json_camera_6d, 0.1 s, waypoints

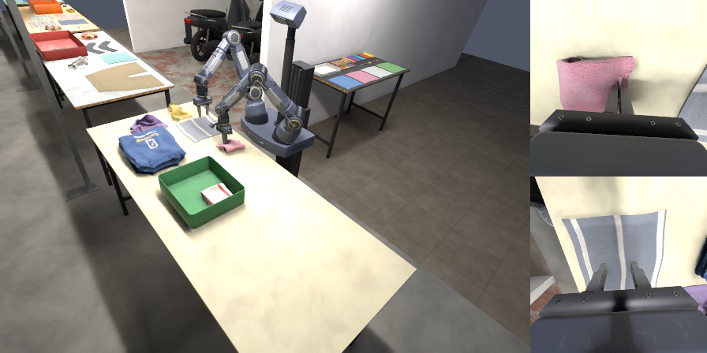R -394 -400 1859, -8 76 64, -76 37 -53, 43. L -250 -213 1812, -1 81 59, -64 -45 62, 3. Base. Camera 1045, 8 -76 -64
{"right": {"position": [-0.394, -0.400, 1.859], "rotation": [0.642, 0.530, -0.554, -0.763, 0.370, -0.530], "gripper": 0.043}, "left": {"position": [-0.250, -0.213, 1.812], "rotation": [-0.766, 0.369, -0.527, -0.643, -0.454, 0.617], "gripper": 0.003}, "base": [0.000, 0.000, 0.000]}

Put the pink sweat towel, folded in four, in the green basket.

{"right": {"position": [-0.394, -0.400, 1.859], "rotation": [0.642, 0.530, -0.553, -0.763, 0.370, -0.531], "gripper": 0.043}, "left": {"position": [-0.243, -0.225, 1.795], "rotation": [-0.764, 0.371, -0.529, -0.645, -0.454, 0.614], "gripper": 0.000}, "base": [0.000, 0.000, 0.000]}
